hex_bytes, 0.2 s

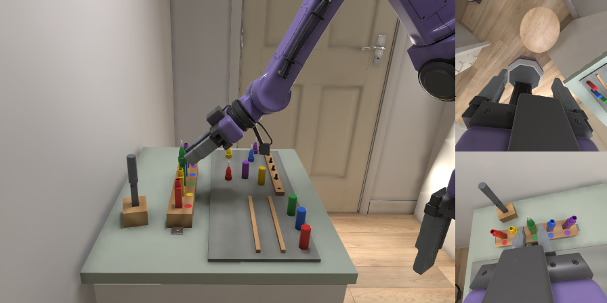R -68 313 694, -75 66 -2, -3 0 100, 26. L 256 256 259, 0 100 0, -58 0 82, 94. Camera 421, 1 40 92, 100 -3 0

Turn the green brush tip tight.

86B7FD7A780A644809B96800800800800800800000
